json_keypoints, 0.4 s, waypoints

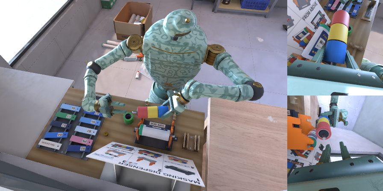R 566 -188 200, 3 97 24, -45 -20 87, 30. L 524 10 167, 31 -61 -73, -95 -25 -19, 58. Base. Camera 967 43 956, -55 -16 -82, -24 97 -3
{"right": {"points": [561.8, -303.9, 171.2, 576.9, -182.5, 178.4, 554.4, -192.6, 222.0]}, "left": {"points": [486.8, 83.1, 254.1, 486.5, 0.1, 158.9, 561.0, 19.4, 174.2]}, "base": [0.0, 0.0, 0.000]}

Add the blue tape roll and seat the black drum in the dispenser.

{"right": {"points": [561.6, -303.7, 171.4, 576.6, -182.3, 178.6, 554.1, -192.4, 222.1]}, "left": {"points": [480.9, 106.6, 211.5, 513.8, 27.3, 120.9, 569.0, 33.9, 161.1]}, "base": [0.1, 0.1, 0.000]}
